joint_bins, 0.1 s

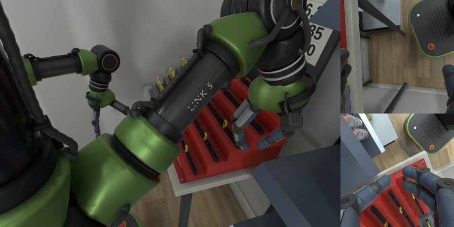R joints -4 -12 136 -24 -96 -144, 383 -240 268, -6 5 -100, -75 66 8, 15, tips 0 -17 146, 12 16 146, -12 16 146. L joints 3 -29 114 2 -110 -40, 240 163 74, 14 -44 -89, -83 43 -35, 126, tips 0 75 145, 12 -74 147, -12 -74 147. Torso joints 770. Base. Camera 94 -364 549, 46 64 -62, 82 -58 1

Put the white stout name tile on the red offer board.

128 128 128 128 128 128 32 128 128 128 128 128 128 128 128 128 128 128 128 128 128 128 255 128 128 128 128 128 128 128 128 128 128 130 131 138
